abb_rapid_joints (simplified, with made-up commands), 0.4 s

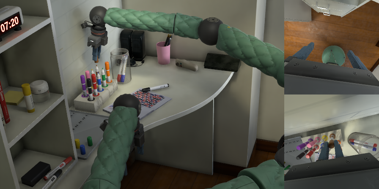R joints 99 30 -92 46 92 -85 12, 1093 -371 937, 20 2 -98, 7 -100 0, 18. L joints 88 53 -80 126 94 -98 74, 614 187 865, 0 0 -100, 0 -100 0, 110. Torso joints 465. Base. Camera 8 1191 1768, 42 -77 -49, -89 -45 -7
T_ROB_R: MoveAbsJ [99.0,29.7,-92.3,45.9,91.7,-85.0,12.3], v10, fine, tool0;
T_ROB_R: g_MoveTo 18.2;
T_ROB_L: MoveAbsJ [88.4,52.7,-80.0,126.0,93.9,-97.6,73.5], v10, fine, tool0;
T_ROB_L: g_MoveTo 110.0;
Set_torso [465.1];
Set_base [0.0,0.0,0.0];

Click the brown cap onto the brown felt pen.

T_ROB_R: MoveAbsJ [98.6,29.6,-92.3,45.7,91.4,-84.4,12.3], v20, fine, tool0;
T_ROB_R: g_MoveTo 0.2;
